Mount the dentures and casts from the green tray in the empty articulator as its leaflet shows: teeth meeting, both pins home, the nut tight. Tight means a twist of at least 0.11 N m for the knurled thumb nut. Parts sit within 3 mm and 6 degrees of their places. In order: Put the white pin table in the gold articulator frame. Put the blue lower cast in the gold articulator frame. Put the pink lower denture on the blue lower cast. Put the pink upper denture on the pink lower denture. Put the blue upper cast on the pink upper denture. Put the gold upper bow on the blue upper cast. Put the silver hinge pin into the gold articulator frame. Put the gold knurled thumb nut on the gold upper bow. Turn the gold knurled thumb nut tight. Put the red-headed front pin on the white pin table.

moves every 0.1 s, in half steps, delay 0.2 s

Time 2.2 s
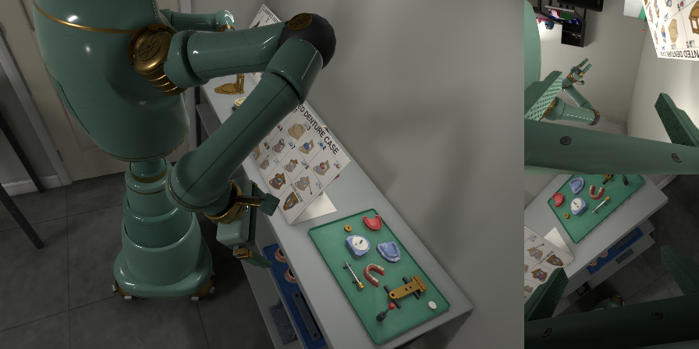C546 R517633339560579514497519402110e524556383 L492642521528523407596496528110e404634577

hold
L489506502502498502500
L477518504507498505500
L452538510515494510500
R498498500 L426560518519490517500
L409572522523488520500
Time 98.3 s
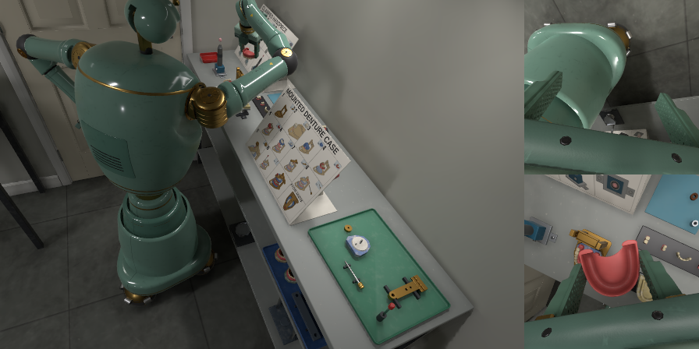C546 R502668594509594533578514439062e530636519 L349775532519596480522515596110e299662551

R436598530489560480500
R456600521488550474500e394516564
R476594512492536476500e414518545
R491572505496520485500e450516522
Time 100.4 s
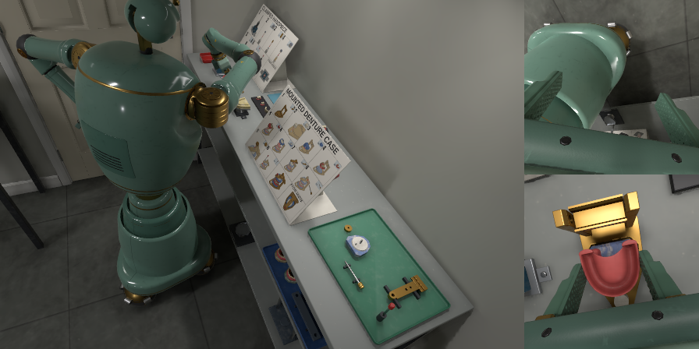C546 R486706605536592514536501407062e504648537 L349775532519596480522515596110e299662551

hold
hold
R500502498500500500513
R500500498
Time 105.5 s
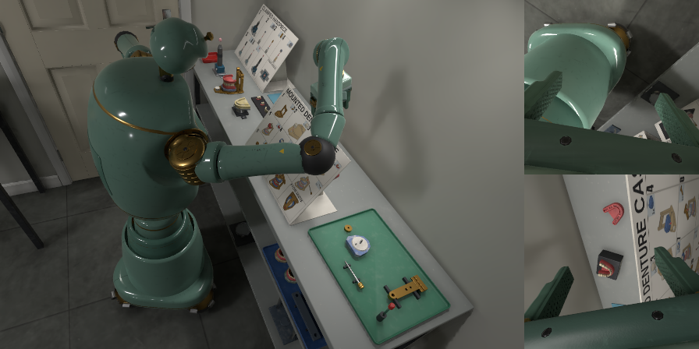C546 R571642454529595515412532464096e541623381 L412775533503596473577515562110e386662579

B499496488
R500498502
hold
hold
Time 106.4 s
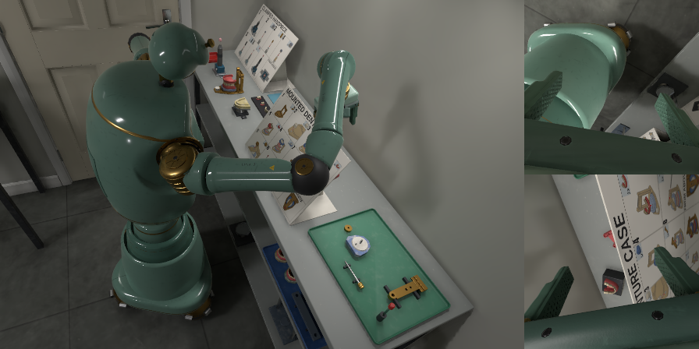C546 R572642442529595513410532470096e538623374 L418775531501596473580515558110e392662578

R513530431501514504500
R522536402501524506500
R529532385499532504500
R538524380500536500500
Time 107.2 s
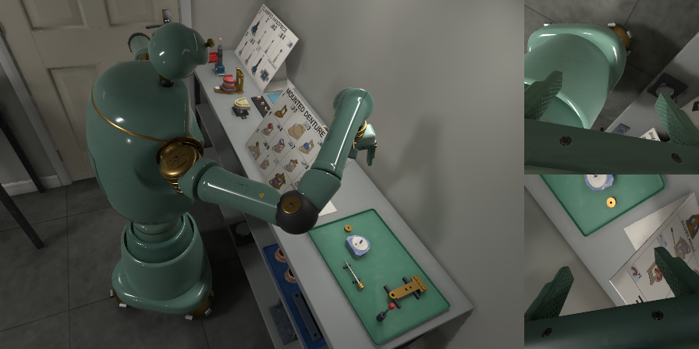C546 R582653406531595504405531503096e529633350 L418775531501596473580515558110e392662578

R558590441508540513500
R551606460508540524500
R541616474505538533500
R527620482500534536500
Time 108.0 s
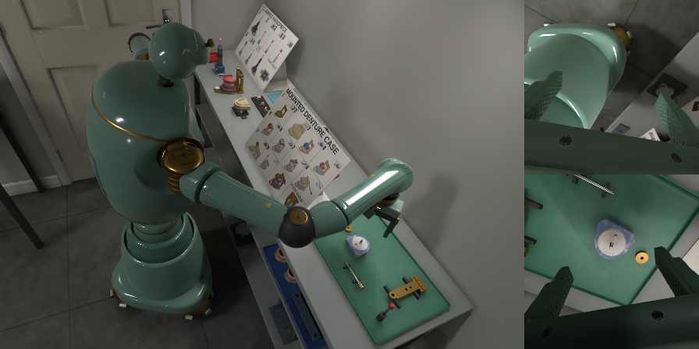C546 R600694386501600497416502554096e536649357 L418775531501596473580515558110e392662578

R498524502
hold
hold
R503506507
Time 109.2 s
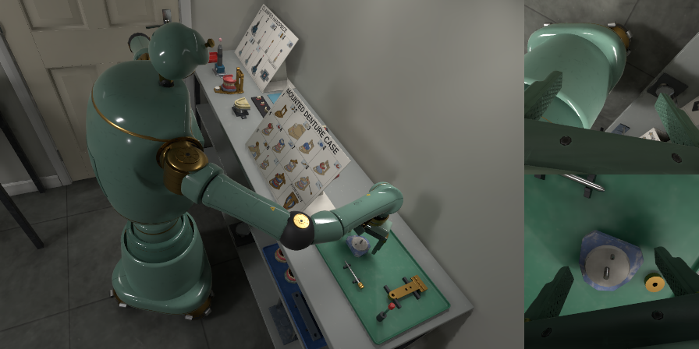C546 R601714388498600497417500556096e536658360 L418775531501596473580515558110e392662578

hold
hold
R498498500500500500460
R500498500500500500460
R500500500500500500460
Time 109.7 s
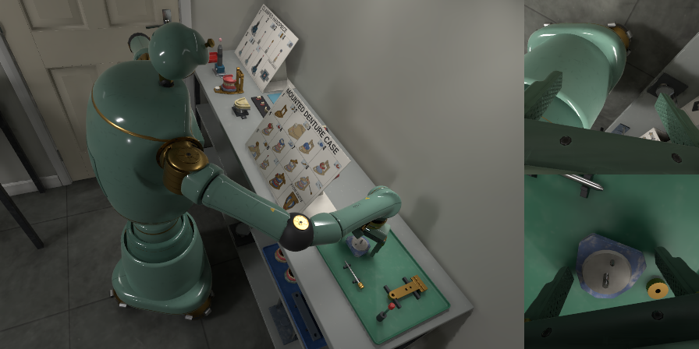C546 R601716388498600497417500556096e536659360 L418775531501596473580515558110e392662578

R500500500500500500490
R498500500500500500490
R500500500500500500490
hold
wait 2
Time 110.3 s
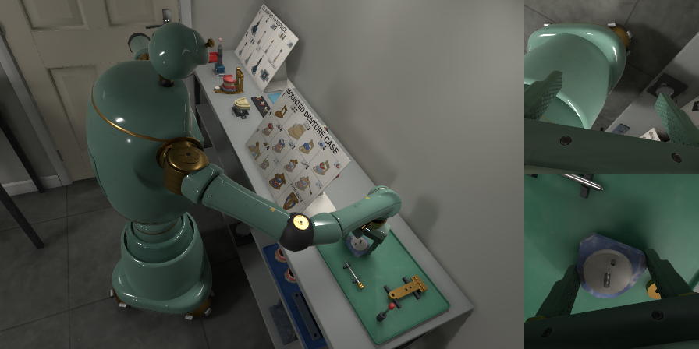C546 R601716388498600497417500556075e537659360 L418775531501596473580515558110e392662578

hold
R500486500
R500470498500498498500
R500444498501494496500
R498422500501488496500
R500400502500480488500
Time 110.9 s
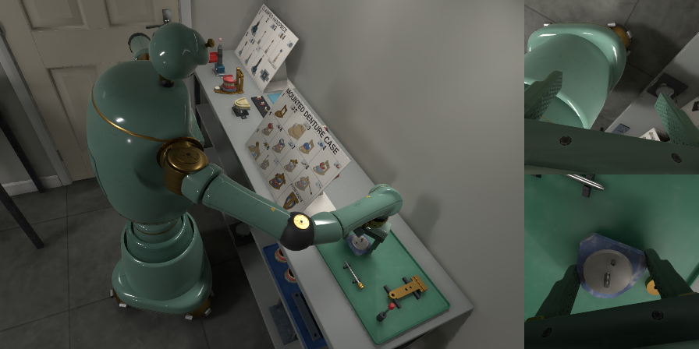C546 R601712387499600497417500555075e536656359 L418775531501596473580515558110e392662578

R500388500499474480500
R498380500498470473500
R496380501497466469500
R491380503493464470500
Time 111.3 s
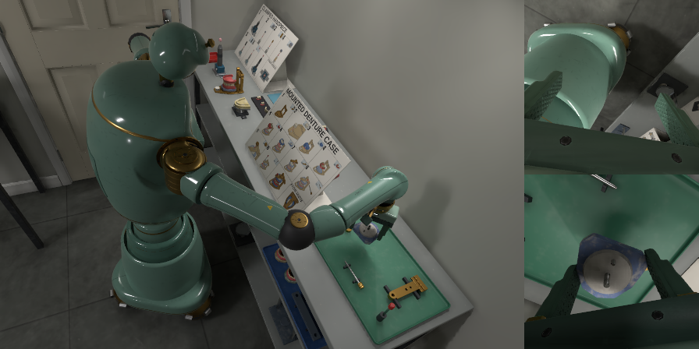C546 R601693388508600498410508544075e534649355 L418775531501596473580515558110e392662578

R485380504490462474500
R477382506489460482500
R469388515487460490500
R461402538488460496500
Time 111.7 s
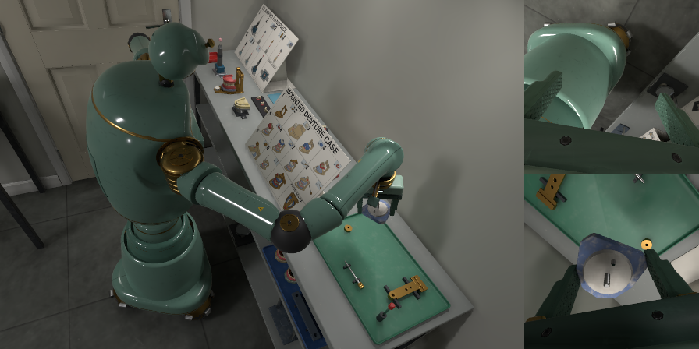C546 R598665388532595498406532514075e528638348 L418775531501596473580515558110e392662578

R455418566489458502500
R453438590491456503500
R455458604491454503500
R458476611494454501500
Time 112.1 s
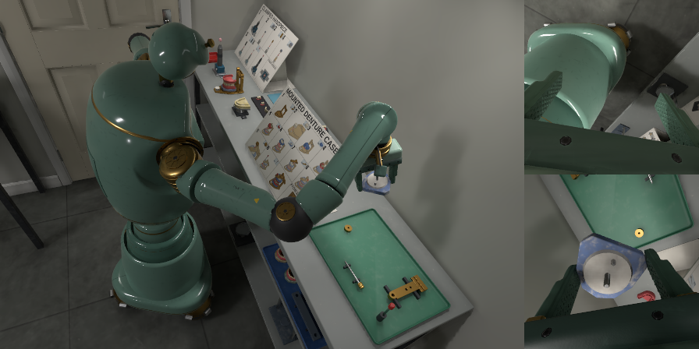C546 R589646398534594501408534482075e529628353 L418775531501596473580515558110e392662578

R459486613494454501500
R464494610496456501500
R468498600496458499500
R476500575498468500500
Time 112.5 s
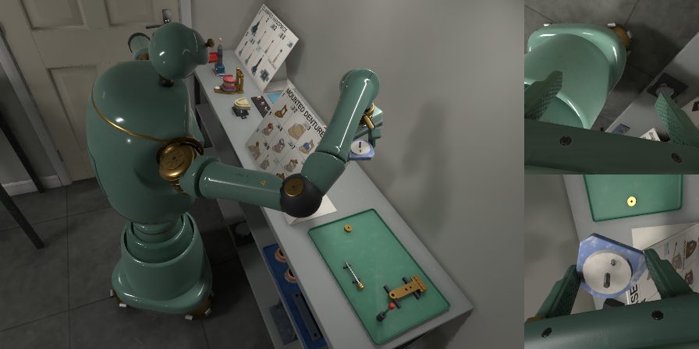C546 R581641422533594507419532451075e534623364 L418775531501596473580515558110e392662578

R484500548498480500500
R492500523500490500500
hold
R500498500
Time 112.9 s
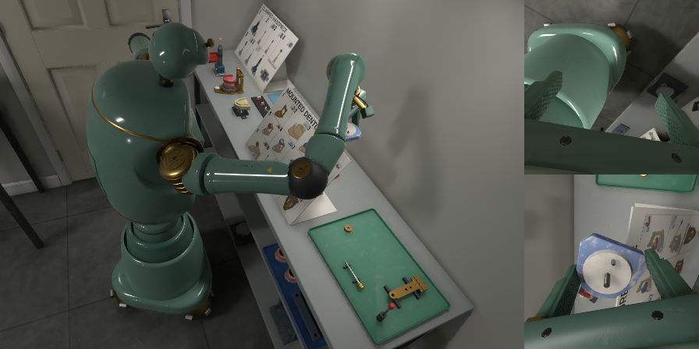C546 R577641436531594511431531434075e536622371 L418775531501596473580515558110e392662578

hold
hold
B501502506
B502506517
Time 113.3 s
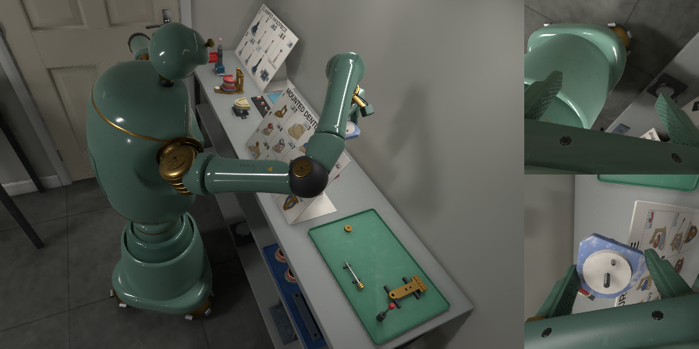C546 R577641436531594512431531434075e536622371 L418775531501596473580515558110e392662578

B504511529
B505515541
B507519552
B508522561
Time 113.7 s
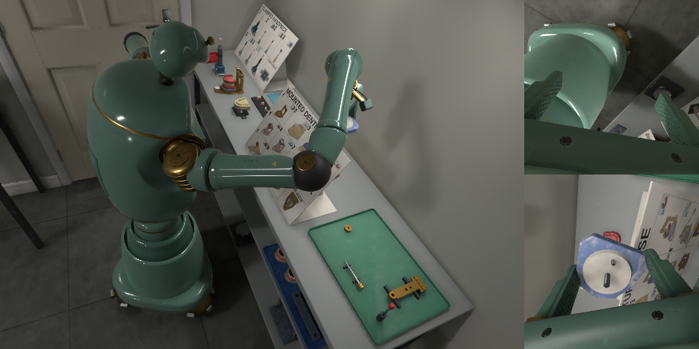C546 R577641449530594514436531430075e542622385 L412775534503596473577515562110e381662580

B508525568
B508527574
B509529578
B510529579
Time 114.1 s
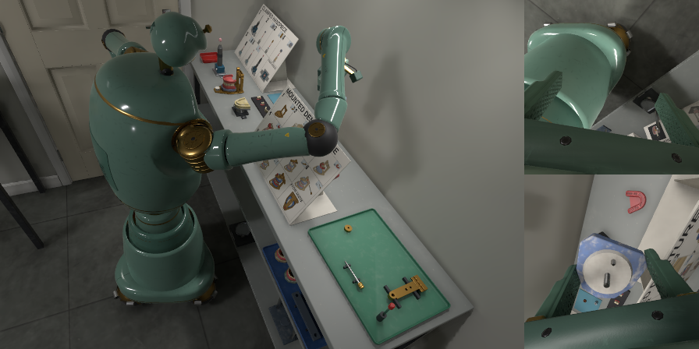C546 R572641488527594519450531419075e550622420 L395775540508596474564515576110e354662579

B509529578
B509528575
B509527572
B508524565
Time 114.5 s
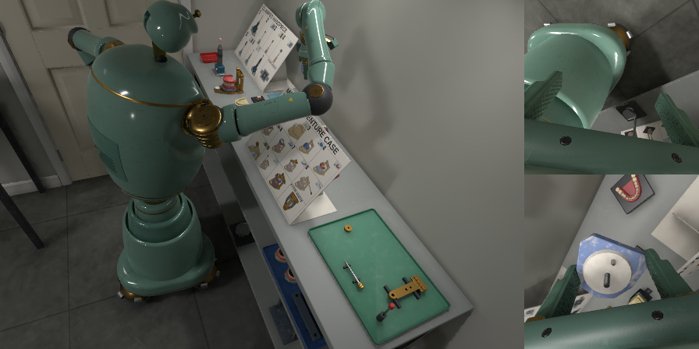C546 R556641534522594524470530410075e550622462 L371775544514596476545515588110e323662573

B507520556
B506517546
B504513534
B503508522
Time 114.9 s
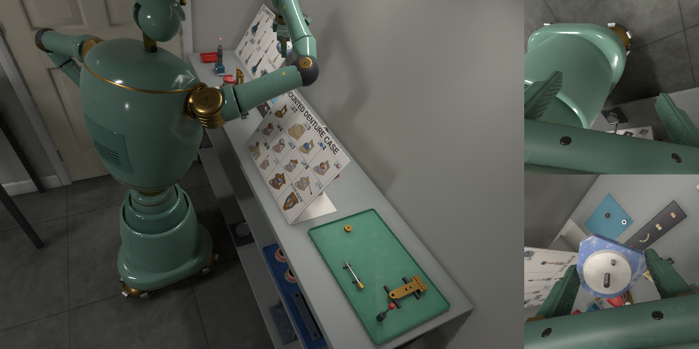C546 R536641566517594528487531406075e544622493 L353775543518596479528515595110e302662563

B501503510
hold
hold
hold
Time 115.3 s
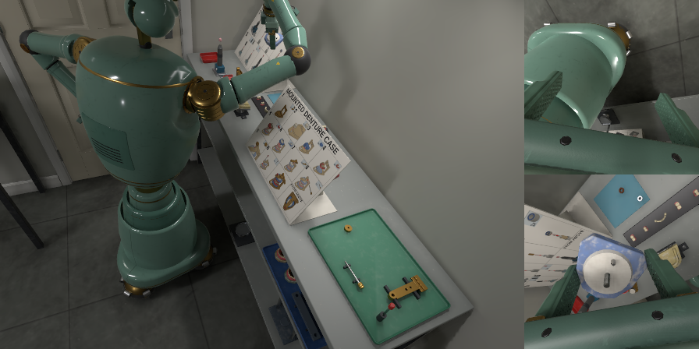C546 R529641575516594529492531405075e542622500 L347775542519596480522515596110e297662560

hold
hold
hold
R489508504500496500500
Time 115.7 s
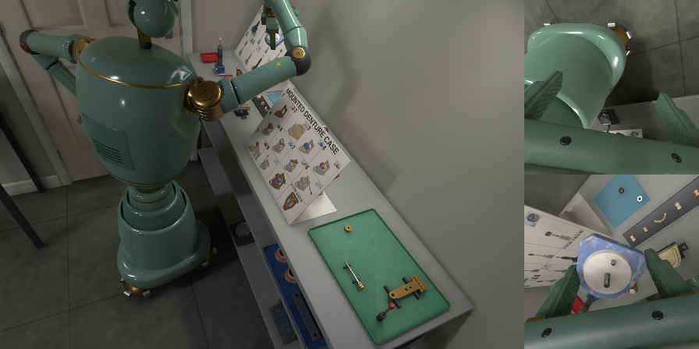C546 R529641575516594529492531405075e542622500 L347775542519596480522515596110e297662560

R476520512498490498500
R457540526495480495500
R442556535495470495500
R428568543497458493500
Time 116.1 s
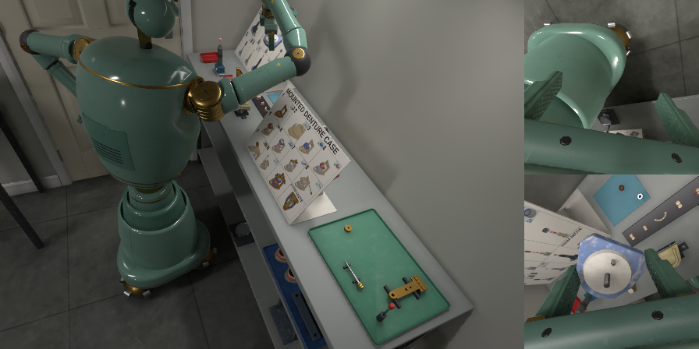C546 R526644577515594529497530405075e541624503 L347775541519596480523515596110e297662560

R422572546499452494500
R420572546501448494500
R420572546499444492500
R424574544494444489500
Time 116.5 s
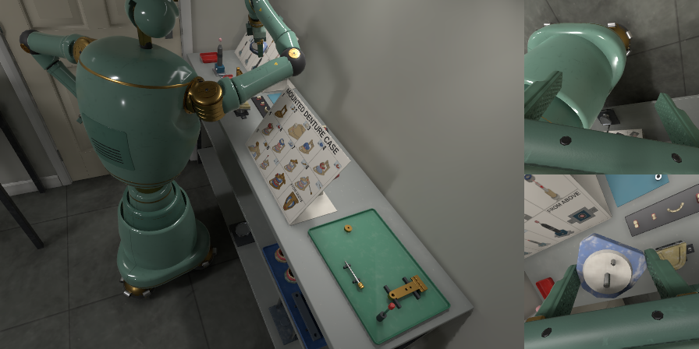C546 R511659587511595530528526408075e538632513 L347775541519596480523515596110e297662560

R426578543488448486500
R429582539482450483500
R433582536479456482500
R445578530480464485500
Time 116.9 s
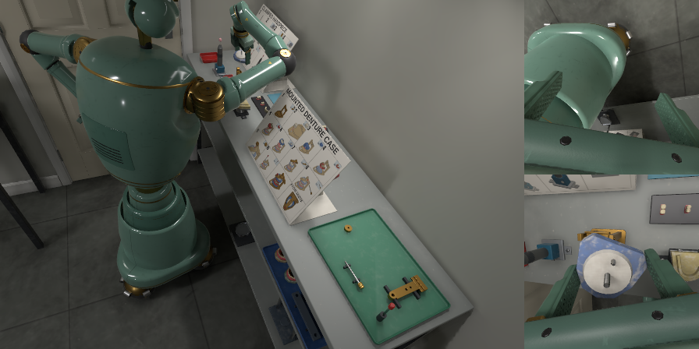C546 R496675597509596527563516424075e529637526 L347775541519596480523515596110e297662560

R458572524487474490500
R476556512494486497500
R491538505
R498518500
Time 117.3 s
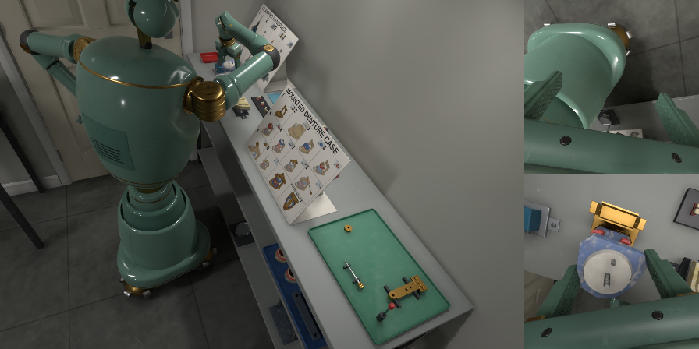C546 R485692603512598517580500440075e519642535 L347775542519596480523515596110e297662560

hold
hold
hold
R502500500498500500500
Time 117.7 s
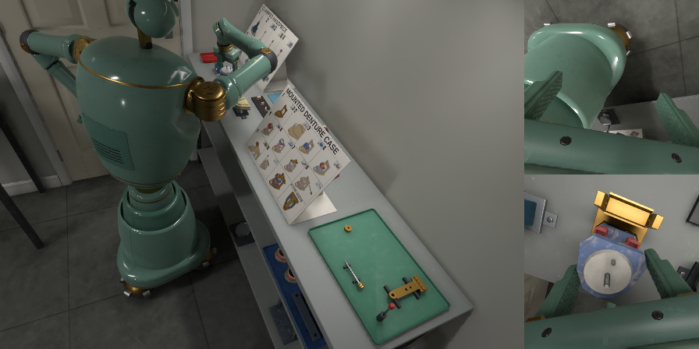C546 R484696603512598517581501441075e519644535 L347775541519596480523515596110e297662560

R504502501495500503500
R504504501493498505500
R504506501491498505500
R504506503491498505500
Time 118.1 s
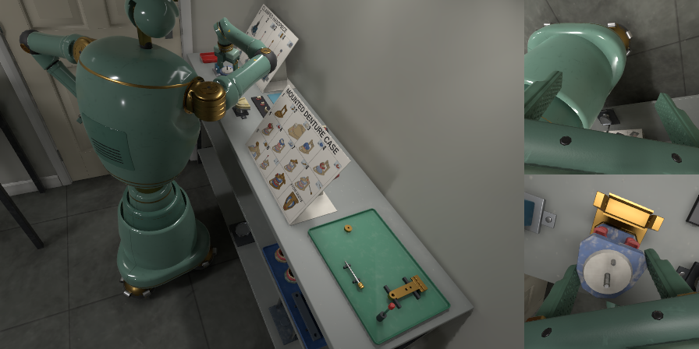C546 R485696604510598514581501441075e518644536 L347775541519596480523515596110e297662560

R504506503491498507500
R506506503491498507500
R506506501493498507500
R504508501493498505500
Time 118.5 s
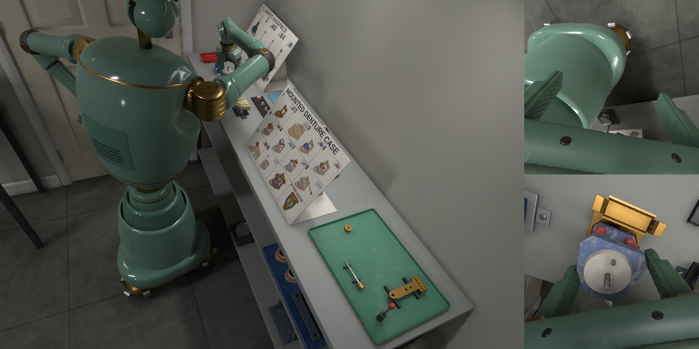C546 R486698604506599508582500443075e517645537 L347775541519596480523515596110e297662560

R502508500
R500508500
R500508500
R500510498
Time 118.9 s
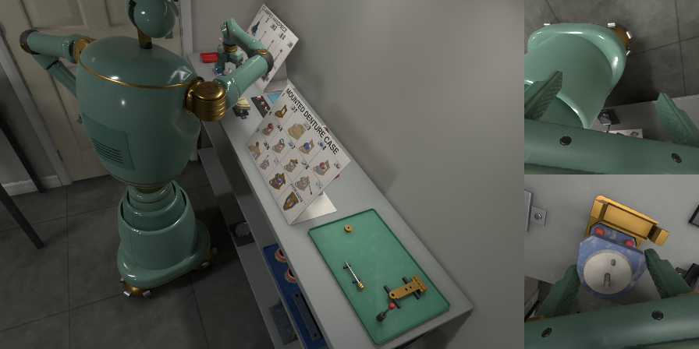C546 R486700605503600504582500443075e516646538 L347775542519596480523515596110e297662560

R500510498
R500510500
R500508500
R498506498
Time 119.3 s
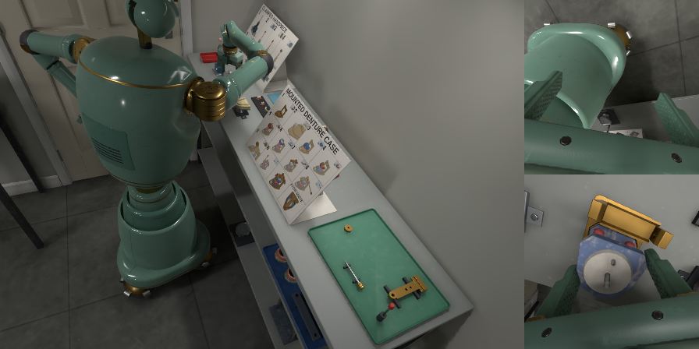C546 R486703605503600504582500443075e516648538 L347775541519596480523515596110e297662560

R500504498
hold
hold
R500502498500500500513
R500498498
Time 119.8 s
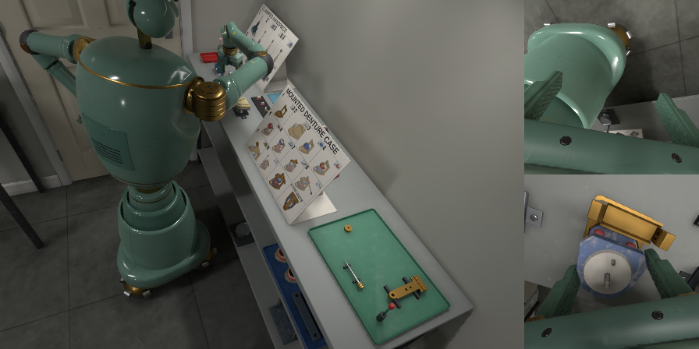C546 R486703605503600505582501443075e516648538 L347775541519596480523515596110e297662560

R500496500
hold
hold
hold
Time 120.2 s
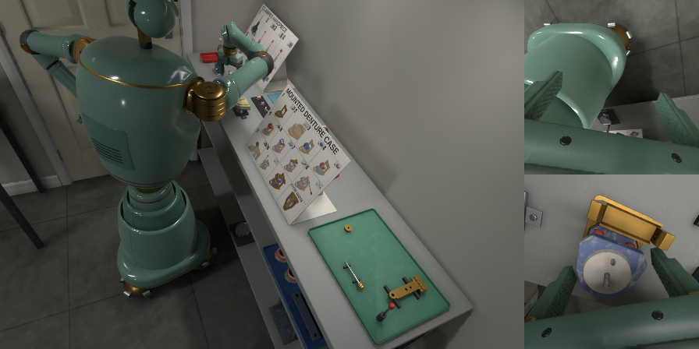C546 R486703605502600505582501443088e516648538 L347775541519596480523515596110e297662560

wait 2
R500486498
R500470498
R500448498
R503430496500500498500
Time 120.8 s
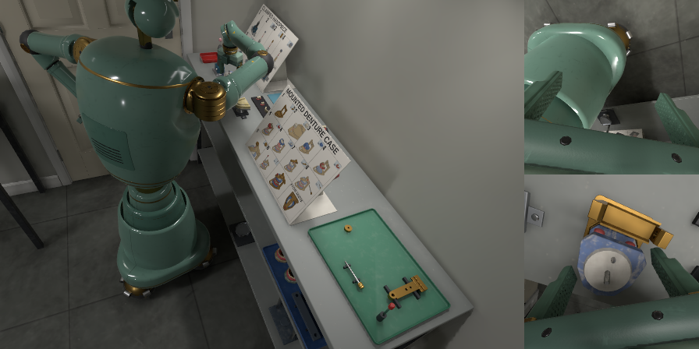C546 R486700605503600505582501443088e516646537 L347775541519596480523515596110e297662560

R522414489505500497500
R544408481511500498500
R565414472517498497500
R580422468521496495460
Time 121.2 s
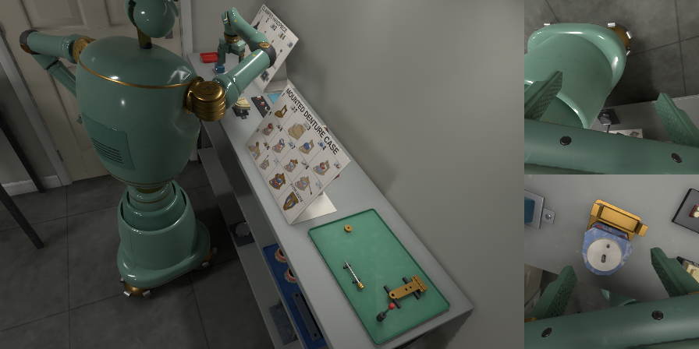C546 R491683602504600509583502444088e520636534 L347775542519596480523515596110e297662560

R588430468523496494460e568482428
R593436466522496491460
R597446463516496490487
R599454463512498490500
